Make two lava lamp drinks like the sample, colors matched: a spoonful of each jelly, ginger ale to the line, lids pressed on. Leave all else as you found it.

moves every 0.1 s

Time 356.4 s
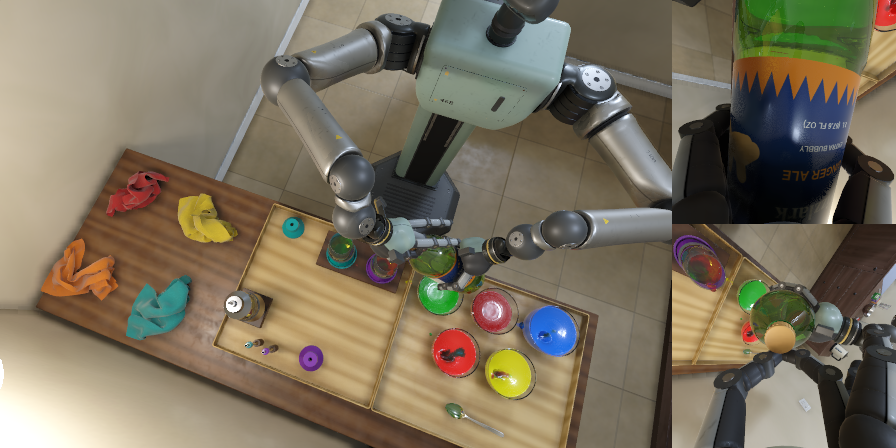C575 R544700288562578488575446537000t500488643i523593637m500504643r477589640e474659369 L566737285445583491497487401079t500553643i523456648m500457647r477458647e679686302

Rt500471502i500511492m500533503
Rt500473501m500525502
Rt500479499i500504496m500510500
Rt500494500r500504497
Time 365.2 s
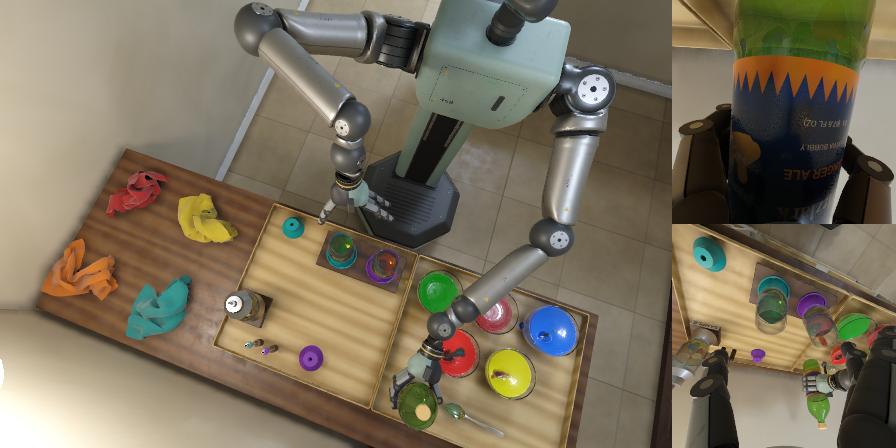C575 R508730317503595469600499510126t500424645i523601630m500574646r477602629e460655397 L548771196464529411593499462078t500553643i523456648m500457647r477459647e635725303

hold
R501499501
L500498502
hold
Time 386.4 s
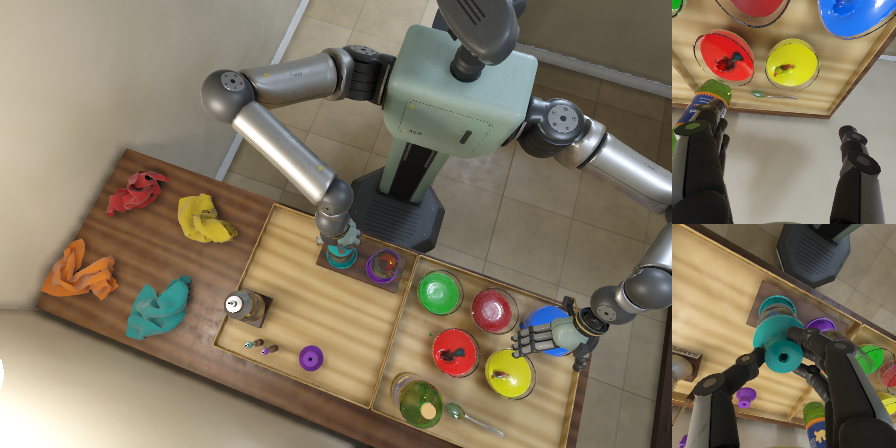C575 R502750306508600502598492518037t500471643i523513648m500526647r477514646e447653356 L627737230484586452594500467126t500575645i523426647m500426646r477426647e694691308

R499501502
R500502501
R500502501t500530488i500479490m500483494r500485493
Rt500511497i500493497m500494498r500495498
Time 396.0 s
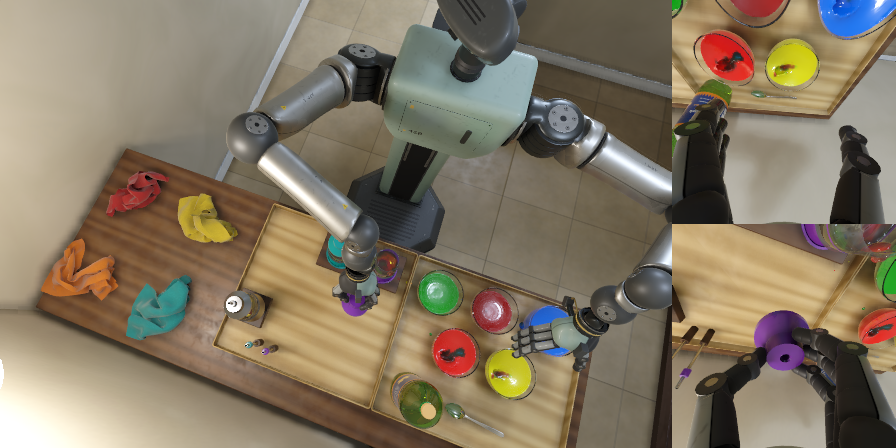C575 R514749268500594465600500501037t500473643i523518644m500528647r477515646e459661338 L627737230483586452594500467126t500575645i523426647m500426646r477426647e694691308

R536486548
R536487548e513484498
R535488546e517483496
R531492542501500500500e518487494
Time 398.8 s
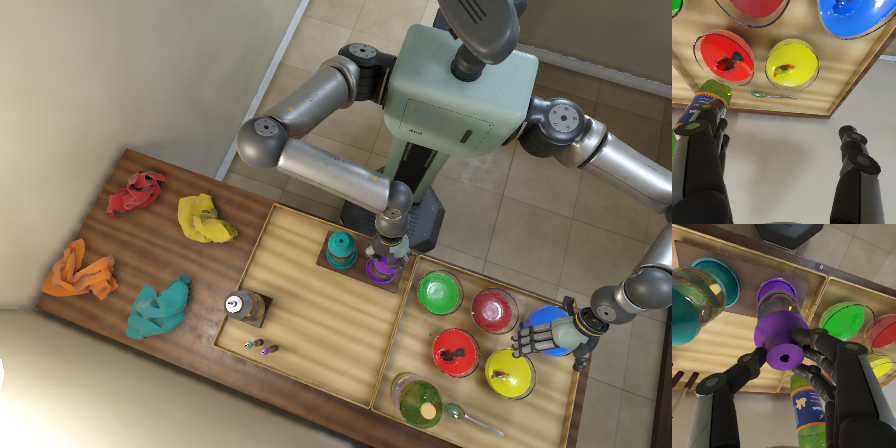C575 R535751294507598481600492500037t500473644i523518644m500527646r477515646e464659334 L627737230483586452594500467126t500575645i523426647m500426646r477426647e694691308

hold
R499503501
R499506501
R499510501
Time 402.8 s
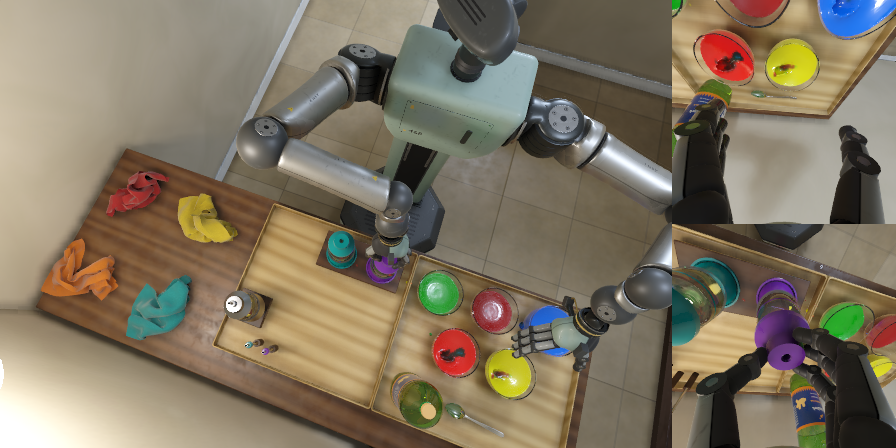C575 R535751294508598481600492500037t500474643i523519644m500529647r477516646e464659334 L627737230483586452594500467126t500575645i523426647m500426646r477426647e694691308

Rt500510497i500496499m500494499r500494498
Rt500499500i500501500m500501500r500501500
hold
Ri500502500m500501500
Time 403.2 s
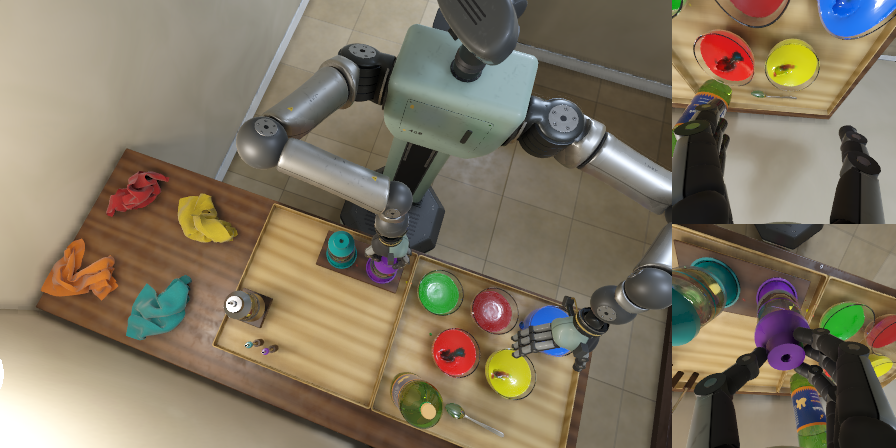C575 R535752294508598481600492500041t500472644i523520644m500531647r477518647e464659334 L627737230483586452594500467126t500575645i523426647m500426646r477426647e694691307

Rt500500499r500501500
Rt500498500i500504501m500503500r500503500
Rt500493500i500511501m500506499r500509499
Rt500487501i500517501m500509499r500517499
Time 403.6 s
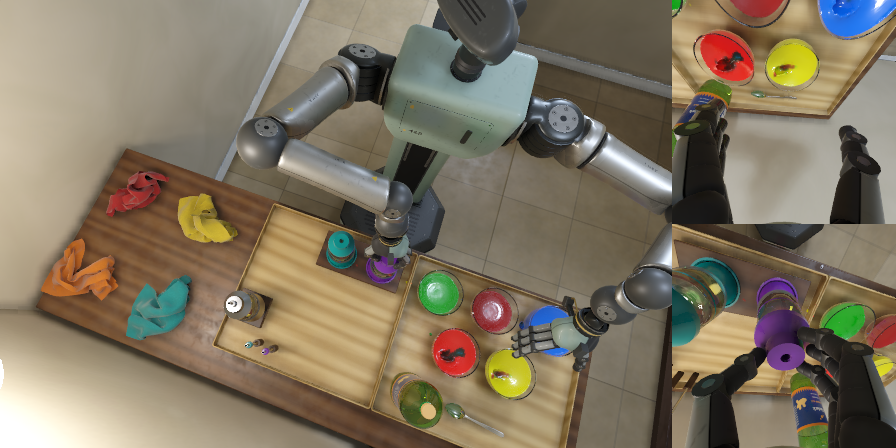C575 R534752294507598481600492500048t500469643i523526645m500535647r477523646e464659334 L627737230483586452594500467126t500575645i523426647m500426646r477426647e694691307

Rt500488501i500513501m500505499r500516500
Rt500494501i500507501m500501500
Rt500499501m500498500r500504501
Rt500502500r500501500
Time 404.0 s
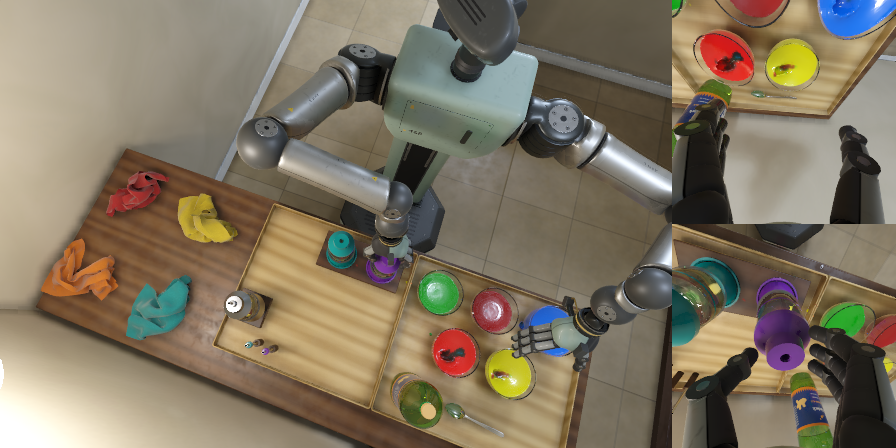C575 R535752294507598481600492500059t500461645i523536646m500537647r477536647e464659334 L627737230483586452594500467126t500575645i523426647m500426646r477426647e694691308

Rt500502500
hold
hold
hold
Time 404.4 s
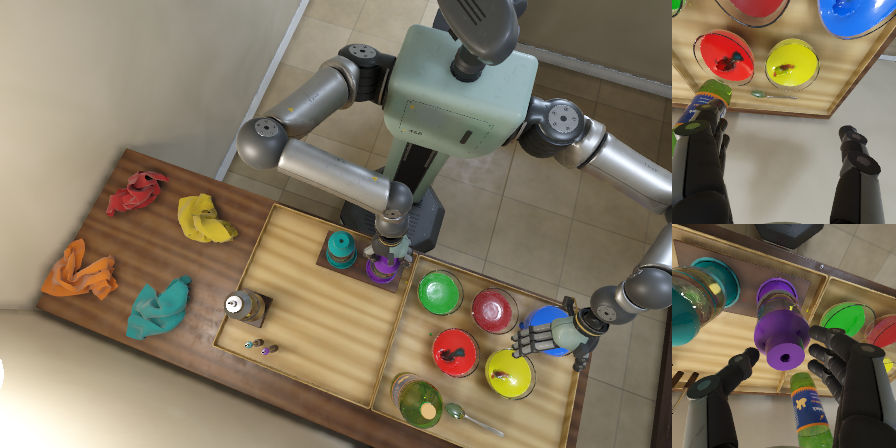C575 R535752294507598481600492500057t500462645i523536646m500537647r477536646e464659334 L627737230483586452594500467126t500575645i523426647m500426646r477426647e694691308

hold
R499500502
hold
hold
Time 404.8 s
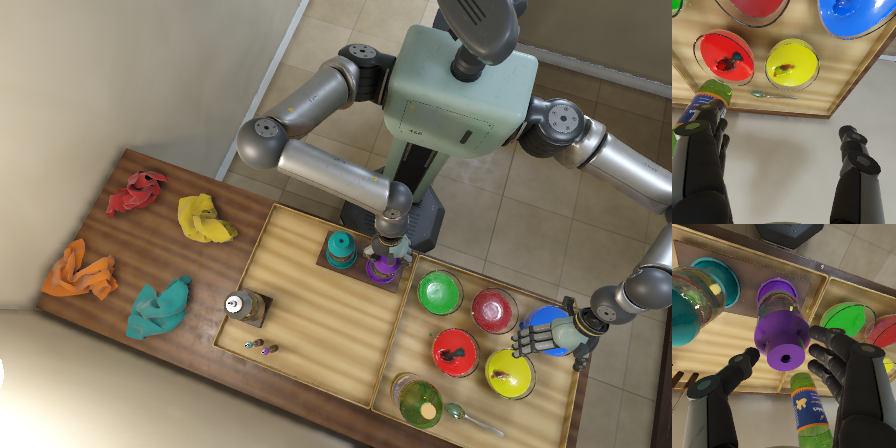C575 R534752294507598481600492500057t500462645i523536646m500537647r477536646e464659334 L627737230483586452594500467126t500575645i523426647m500426646r477426647e694691308

hold
R499498502
R499491502
R499483501
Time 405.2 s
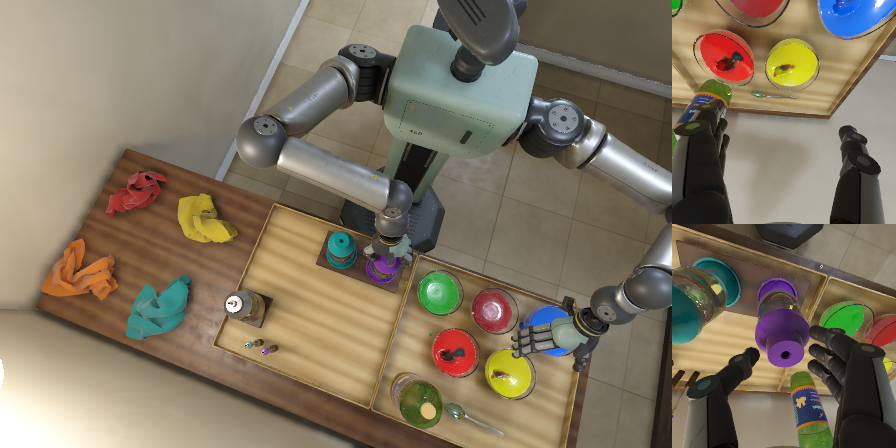C575 R534750294507598481600492500057t500462645i523536646m500537647r477536646e464659335 L627737230483586452594500467126t500575645i523426647m500426646r477426647e694691308

R500479501
R500480502
R499487502
hold
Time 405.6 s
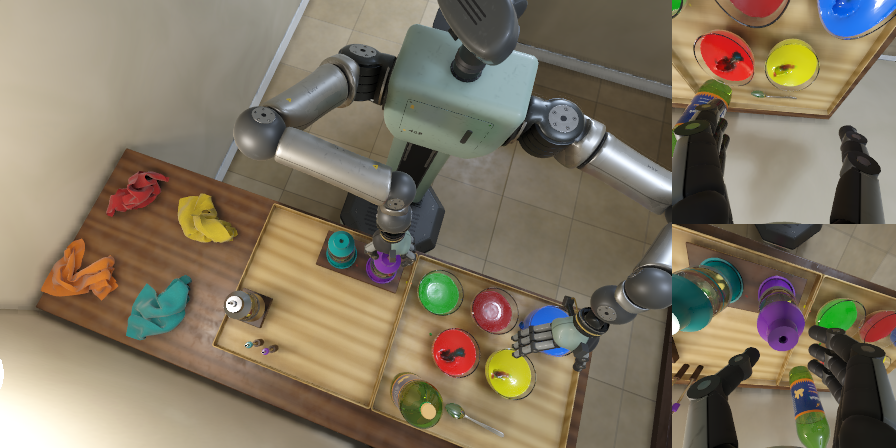C575 R534743294507598481600493500057t500462645i523536646m500537647r477536646e464655337 L627737230483586452594500467126t500575645i523426647m500426646r477426647e694691308

hold
hold
hold
hold
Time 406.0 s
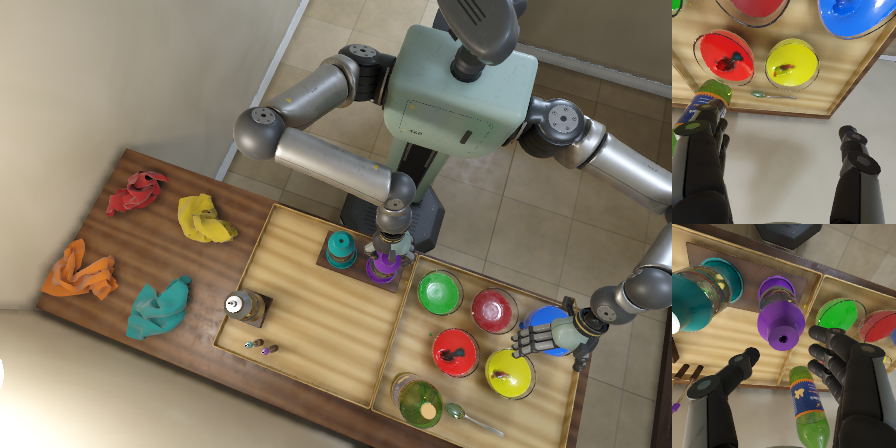C575 R534743294507598481600492500057t500462645i523536646m500537647r477536646e464655337 L627737230483586452594500467126t500575645i523426647m500426646r477426647e694691307

Rt500498501i500505501m500502501r500505501
Rt500488504i500522502m500512503r500522502
Rt500476503i500543497m500525502r500543497
Rt500468500i500557484m500532499r500557484
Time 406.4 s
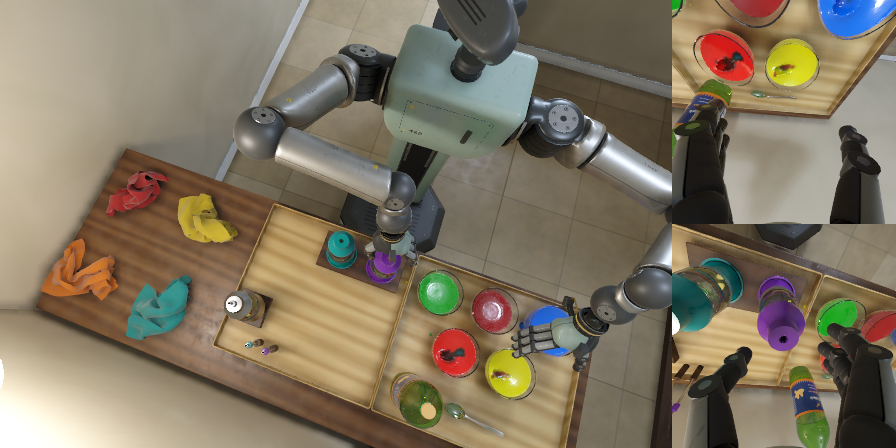C575 R534743294507598481600492500088t500448648i523566648m500553650r477566648e464655337 L627737230483586452594500467126t500575645i523426647m500426646r477426647e694691308

Ri500544482m500526497r500540485
Ri500521488r500523487
Rt500490498i500510492r500512491
Rt500494498r500507495
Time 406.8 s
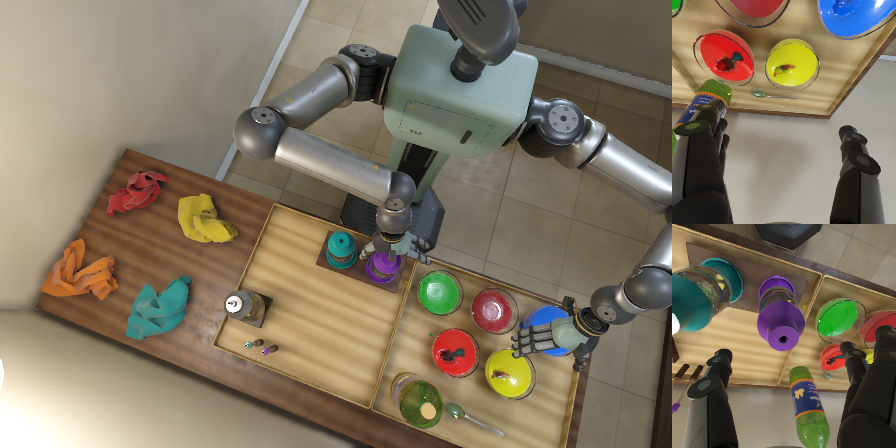C575 R534743294507598481600492500126t500427646i523599632m500573647r477600631e464655337 L627737230483586452594500467126t500575645i523426647m500426646r477426647e694691308

Rr500505496
hold
R495499498500501500500t500502500i500501499m500496500
R488500492500504501500t500506500m500493500
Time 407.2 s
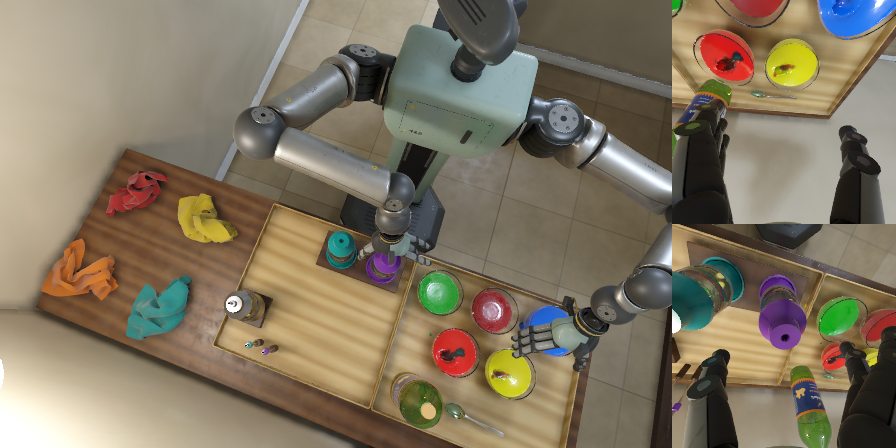C575 R533743293507598481600493499126t500426645i523602629m500571647r477601631e463655337 L627737230483586452594500467126t500575645i523426647m500426646r477426647e694691308

R477500483499507501500t500509500m500490500
R464500473498511502500t500511500m500490500r500502498e491501506
R455500467498514502500t500510500m500490500e491500507
R453499465498515502500t500508500m500489500e496494507
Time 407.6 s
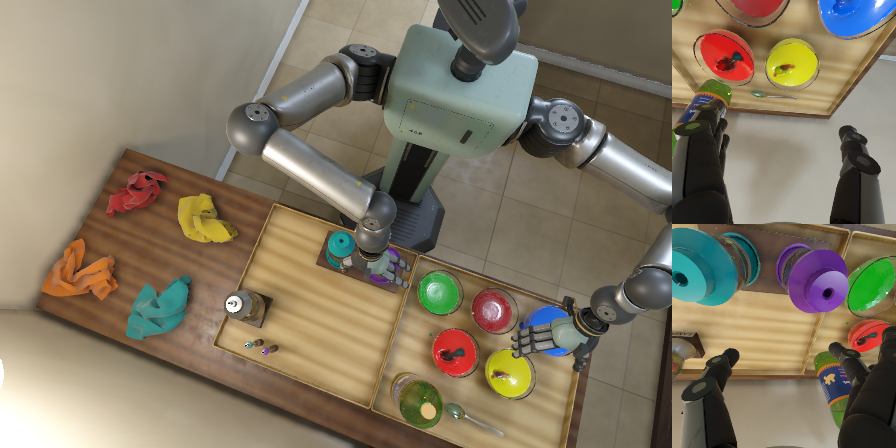C575 R520743282502598479599495484105t500437646i523602629m500560647r477600631e460656340 L627737230483586452594500467126t500575645i523426647m500426646r477426647e694691307

R453499464497515503500t500506499m500489500e500493504
R454499464497515503500t500506499m500489500e501500499
R453501464498515503500t500506499m500489500e501505496
R453503465498515503500t500507500m500489500e504507493
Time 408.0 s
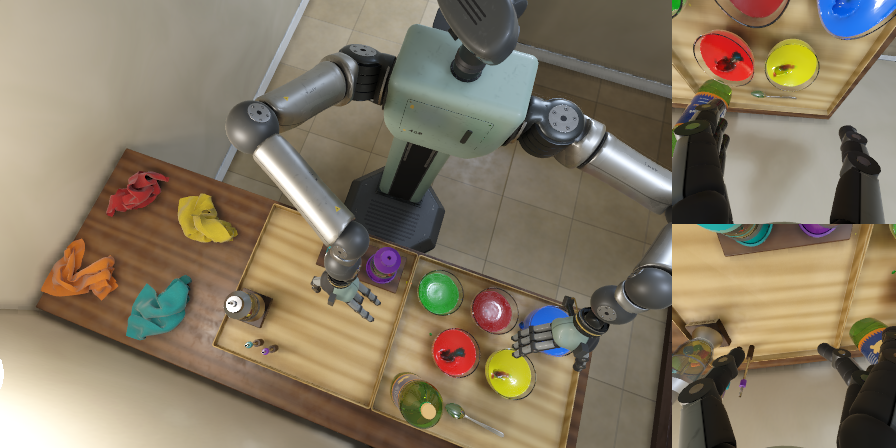C575 R496744265492597477592498460083t500445645i523602629m500545647r477600631e460655340 L627737230484586452594500467126t500575645i523426647m500426646r477426647e694691308

R452504464497515503500t500508500m500488500e506509490
R453506464497515503500t500509500m500488500e508511487
R453507465497515503500t500509500m500488500e511513484
R454508465497515503500t500509500m500488500e516515481
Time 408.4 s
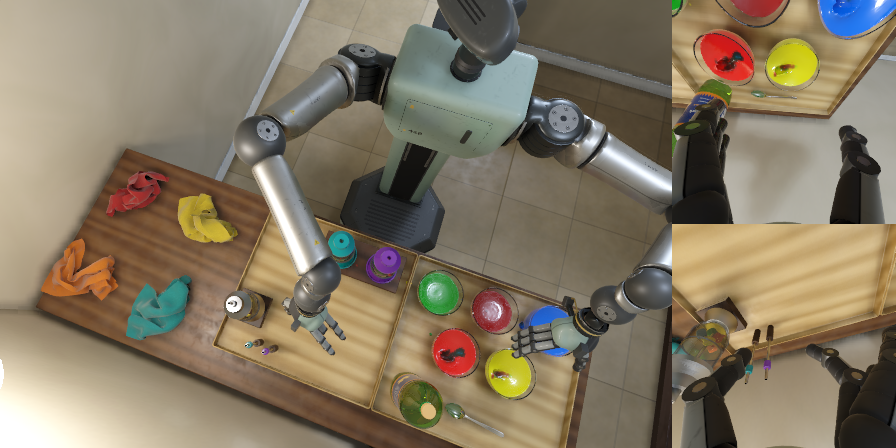C575 R475746249483596476580500440060t500454645i523602629m500532647r477600631e463659335 L627737230484586452594500467126t500575645i523426647m500426646r477426647e694691308

R455508465497514502500t500509500m500495500e518520479
R456507466497514502500t500509500m500495500e522525476
R461507471498512503500t500510500
R472505479498509502500t500511500
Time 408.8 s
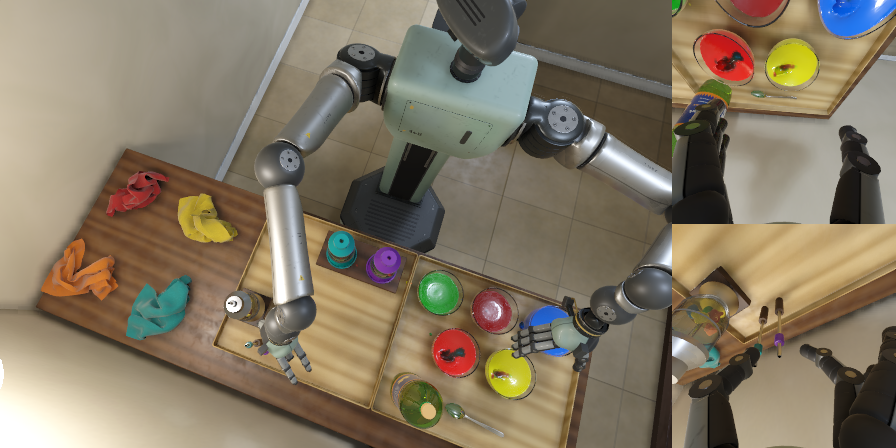C575 R457750235476595478568500426044t500464645i523602629m500526647r477600631e471668326 L627737230484586452594500467126t500575645i523426647m500426646r477426647e694691308

R484502489498505501500t500508500
R494500497499502501500t500510498i500498502m500484495r500501499
Rt500501500i500501500m500500499r500502498
Rt500503500
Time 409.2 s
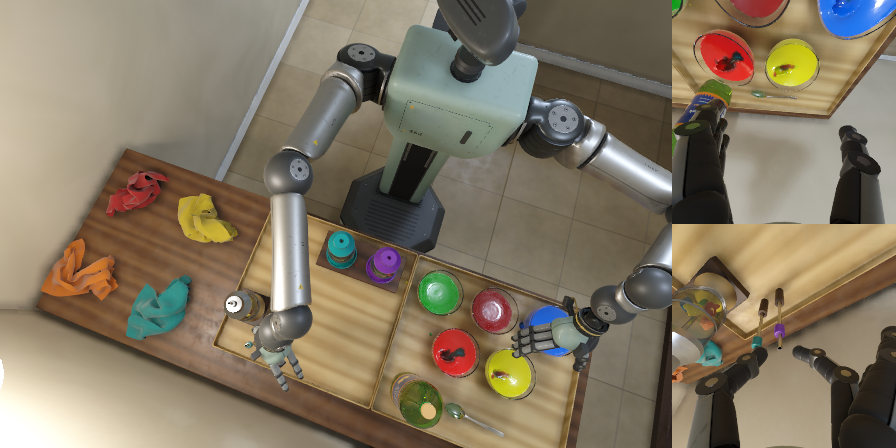C575 R454750233474594478565500424030t500471645i523602629m500519645r477600632e475671323 L627737230483586452594500467126t500575645i523426647m500426646r477426647e694691308

Rm500508502r500504496
Rt500502500
hold
R501500503t500501500r500503498
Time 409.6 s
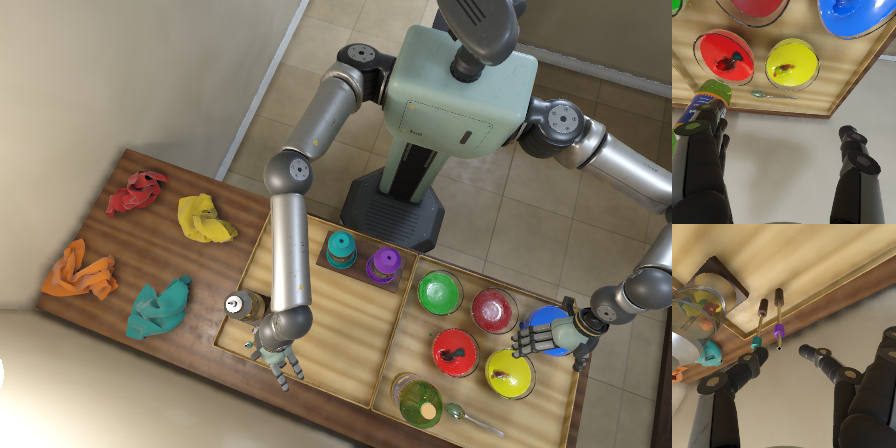C575 R455750233474594478565500424035t500472645i523603629m500525646r477600632e475671323 L627737230483586452594500467126t500575645i523426647m500426646r477426647e694691308

hold
hold
hold
hold
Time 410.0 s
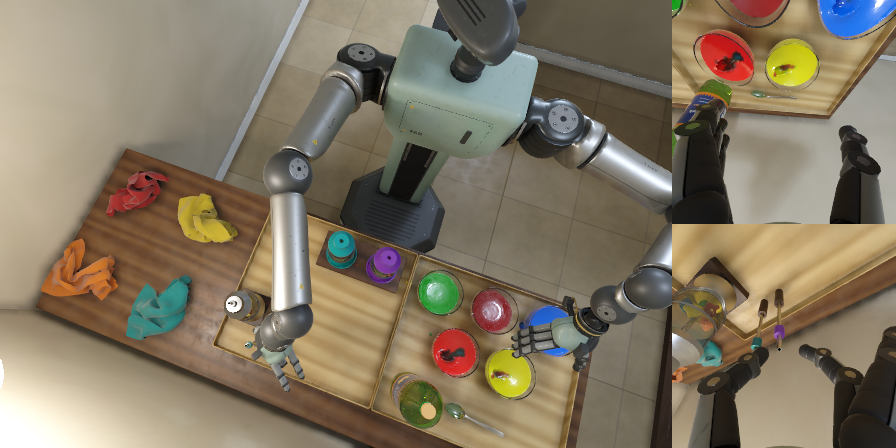C575 R455750233474594478565500424034t500473645i523603629m500525646r477602629e475671323 L627737230483586452594500467126t500575645i523426647m500426646r477426647e694691308

hold
hold
hold
hold
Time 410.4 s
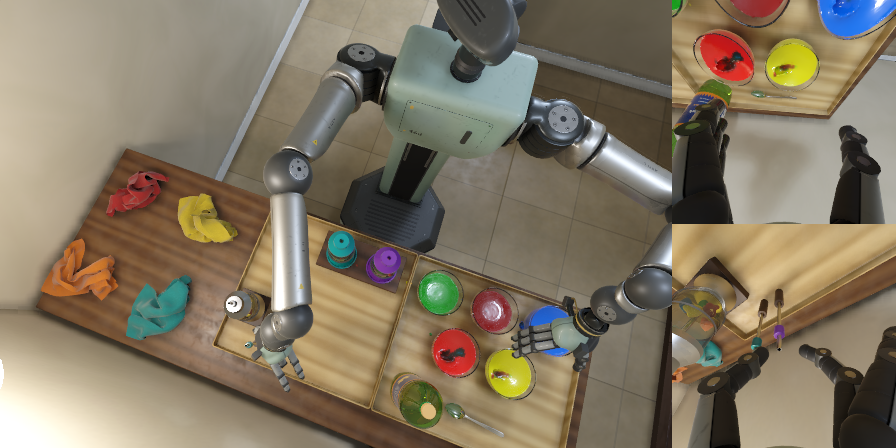C575 R455750233474594478565500424034t500473645i523603629m500525646r477602629e475671323 L627737230483586452594500467126t500575645i523426647m500426646r477426647e694691308

hold
hold
hold
hold
